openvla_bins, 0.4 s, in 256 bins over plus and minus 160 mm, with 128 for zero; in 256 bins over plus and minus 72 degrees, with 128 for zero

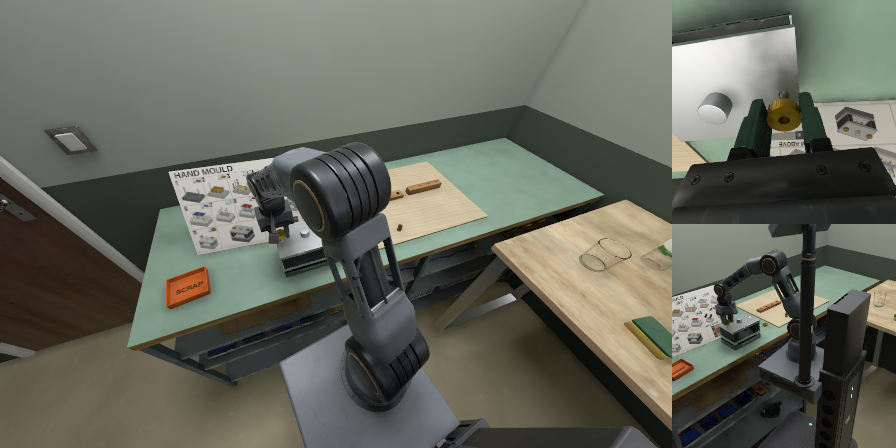R -174 28 700, 0 68 73, -93 28 -25, 31. Base. Head -28 48. Camera 696, 0 -67 -74

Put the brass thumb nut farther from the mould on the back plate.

129 137 138 128 128 128 52 128 128 128 128 128
